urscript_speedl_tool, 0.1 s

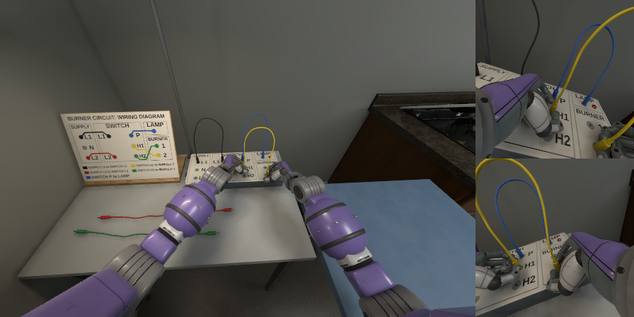R 115 517 446, -66 67 33, 44 0 90, 9, tips 18 30 106, 17 65 108, 6 44 74, -10 40 66. L 31 514 487, 71 62 34, 43 0 -90, 9, tips 18 -30 106, 17 -65 108, 6 -44 74, -10 -40 66. Base. Head -3 44. Camera 570, 0 69 72, 100 0 0

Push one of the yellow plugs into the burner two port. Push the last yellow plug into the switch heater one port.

speedl(in_tool([0.014, -0.005, -0.061, 0.00, 0.00, 0.00]), a=5) # right
rq_move(231) # right
set_thumb([0.000, 0.000, 0.000]) # right
set_index([0.000, 0.000, 0.000]) # right
set_middle([0.000, 0.000, 0.000]) # right
set_ring([0.000, 0.000, 0.000]) # right
speedl(in_tool([0.015, 0.001, -0.069, 0.00, 0.00, 0.00]), a=5) # left
rq_move(230) # left
set_thumb([0.000, 0.000, 0.000]) # left
set_index([0.000, 0.000, 0.000]) # left
set_middle([0.000, 0.000, 0.000]) # left
set_ring([0.000, 0.000, 0.000]) # left
set_base([0.000, 0.000, 0.00])
set_head([0.00, 0.00])
